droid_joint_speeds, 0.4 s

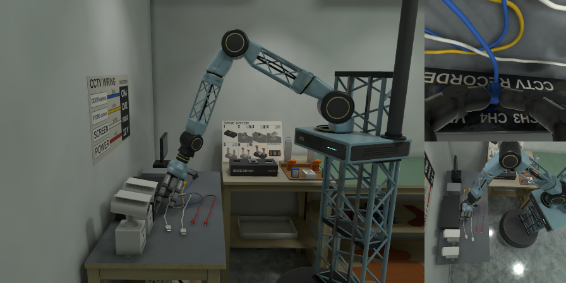R joints 29 55 7 107 -47 -9 -57, 753 -244 54, 46 1 -89, 16 98 9, 8, tips 0 -17 158, 30 95 176, 0 14 160, -30 94 176. Torso joints 607. Camera 1002 1165 611, -31 -93 -21, -95 32 1

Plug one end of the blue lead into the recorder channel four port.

[-0.01, -0.02, -0.02, 0.04, 0.00, -0.02, -0.02, 0.94, 0.000, -0.039, 0.020, 0.000, 0.000, 0.000, 0.000, 0.060, 0.036, 0.000, 0.000, 0.000, 0.000]
